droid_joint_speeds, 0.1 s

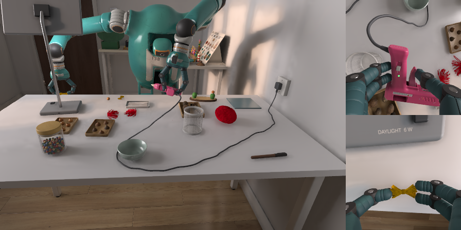R joints -35 68 32 114 75 -76 92, 200 -563 30, 0 0 -100, -1 -100 0, 35, tips 0 -26 129, 12 26 130, -12 26 130. L joints 128 25 -121 64 -42 49 -74, 601 -47 176, 13 -23 -96, -49 -86 14, 38, tips 0 28 146, 12 -28 147, -12 -27 147. Torso joints 441. Base. Camera 1394 -223 452, -88 21 -43, 21 98 3

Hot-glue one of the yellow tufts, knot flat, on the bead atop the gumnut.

[-0.04, 0.02, 0.14, 0.04, 0.07, -0.09, 0.01, 0.84, 0.000, 0.014, 0.002, 0.000, -0.011, -0.002, 0.000, 0.000, 0.000, 0.00, 0.00, 0.00, 0.00, 0.00, 0.00, 0.00, 0.81, 0.000, 0.000, 0.000, 0.000, 0.000, 0.000, 0.000, 0.000, 0.000, 0.000, 0.000, 0.000, 0.00]
